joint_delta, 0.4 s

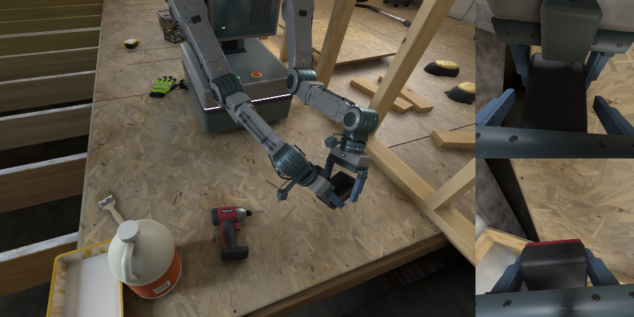R joints 49 -12 43 33 -67 81, 808 39 176, 32 65 -69, -91 0 -42, 75. L joints 44 -11 62 6 -80 -87, 798 69 196, 41 -27 -87, -91 0 -42, 110. Torso joints 80. Camera 1085 -377 773, -63 25 -73, 33 94 3

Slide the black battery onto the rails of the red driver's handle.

R499501503504498500490 L502500489500509500460
